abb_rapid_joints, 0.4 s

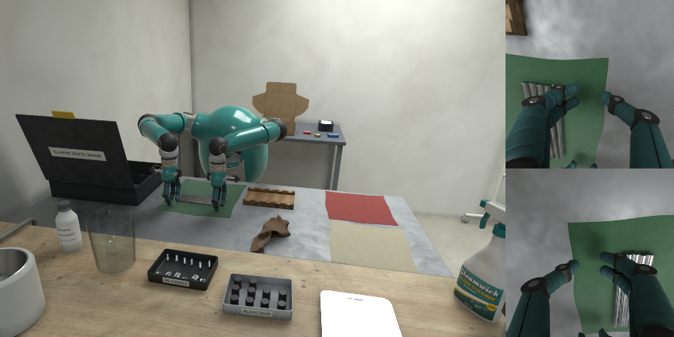R joints 124 42 -86 61 -76 89 45, 634 -96 38, 0 0 -100, -100 -1 0, 30, tips 0 -24 146, 12 23 147, -12 23 146. L joints 128 42 -95 60 -70 84 44, 637 95 38, 1 0 -100, 100 1 1, 30, tips 0 24 145, 12 -23 146, -12 -23 146. Torso joints 371. Base. Camera 1723 395 621, -92 -15 -36, -17 99 3
T_ROB_R: MoveAbsJ [124.1,42.2,-86.2,60.9,-76.1,88.5,44.7], vmax, fine, tool0;
T_ROB_R: g_MoveTo 29.8;
T_ROB_R: Set_thumb [0.0,-24.3,145.7];
T_ROB_R: Set_index [11.5,22.6,146.7];
T_ROB_R: Set_middle [-11.5,22.5,146.4];
T_ROB_L: MoveAbsJ [128.5,41.6,-95.4,60.2,-69.5,84.2,44.0], vmax, fine, tool0;
T_ROB_L: g_MoveTo 30.0;
T_ROB_L: Set_thumb [0.0,24.1,145.0];
T_ROB_L: Set_index [11.5,-22.9,146.3];
T_ROB_L: Set_middle [-11.5,-23.0,146.3];
Set_torso [370.5];
Set_base [0.0,0.0,0.0];

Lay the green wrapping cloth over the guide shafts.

T_ROB_R: MoveAbsJ [123.6,41.9,-86.3,60.9,-76.4,88.0,44.7], vmax, fine, tool0;
T_ROB_R: g_MoveTo 30.2;
T_ROB_R: Set_thumb [0.0,-24.3,145.8];
T_ROB_R: Set_index [11.5,22.8,147.0];
T_ROB_R: Set_middle [-11.5,22.9,146.5];
T_ROB_L: MoveAbsJ [128.2,41.8,-95.5,60.6,-69.6,83.8,44.2], vmax, fine, tool0;
T_ROB_L: g_MoveTo 30.2;
T_ROB_L: Set_thumb [0.0,24.4,144.9];
T_ROB_L: Set_index [11.5,-23.5,146.2];
T_ROB_L: Set_middle [-11.5,-23.2,146.2];
Set_base [0.0,-0.1,0.0];
